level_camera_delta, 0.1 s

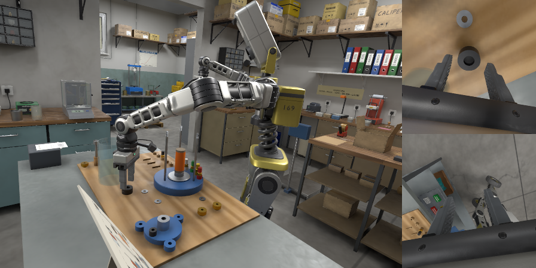R 16 150 1491, 0 100 0, 88 0 47, 47. L -228 400 744, 0 100 0, -12 0 -99, 52. Base. Camera 1301, 2 26 96, 100 -9 0

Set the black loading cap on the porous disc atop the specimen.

R500500500 L500516500500499500500 B500500500
